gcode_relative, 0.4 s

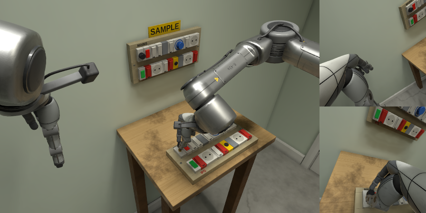R 525 29 79, 10 18 -98, 89 -46 0, 5, tips 16 35 133, 18 65 135, 7 48 67, -11 46 61. L 502 365 315, 0 0 -100, -100 0 0, 104, tips 9 10 133, 25 -112 135, 6 -113 135, -11 -113 131. Base. Camera 140 355 605, 67 -43 -60, -56 -83 -2

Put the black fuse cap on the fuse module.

T1 G91 G1 X1.6 Y1.4 Z-14.9 A-1.7 B1.1 C-0.1 S0.0
